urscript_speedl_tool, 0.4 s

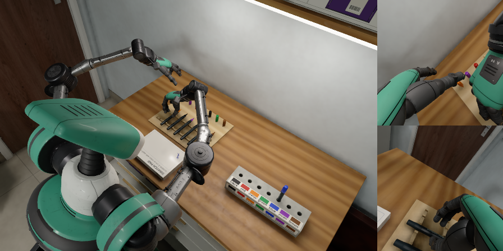R -71 910 884, -17 98 -9, -74 -6 67, 26, tips 15 26 125, 24 67 126, 6 67 126, -10 41 66, -21 39 59. L -95 807 985, -1 100 0, -80 -1 -59, 51, tips 76 -64 101, 25 -124 115, 5 -135 117, -16 -97 120, -37 -102 99. Base. Camera 970, 1 75 66, 100 -2 0

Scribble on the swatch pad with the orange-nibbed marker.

speedl(in_tool([0.000, 0.000, 0.000, 0.00, 0.00, 0.00]), a=5) # right
rq_move(186) # right
set_thumb([0.000, 0.000, 0.000]) # right
set_index([0.000, 0.000, 0.000]) # right
set_middle([0.000, 0.000, 0.000]) # right
set_ring([0.000, 0.000, 0.000]) # right
set_little([0.000, 0.000, 0.000]) # right
speedl(in_tool([0.000, 0.000, 0.000, 0.00, 0.00, 0.00]), a=5) # left
rq_move(0) # left
set_thumb([-0.116, 0.101, 0.010]) # left
set_index([-0.002, 0.014, 0.007]) # left
set_middle([0.000, 0.032, 0.006]) # left
set_ring([0.007, 0.040, -0.093]) # left
set_little([0.023, 0.069, -0.104]) # left
set_base([0.000, 0.000, 0.000])
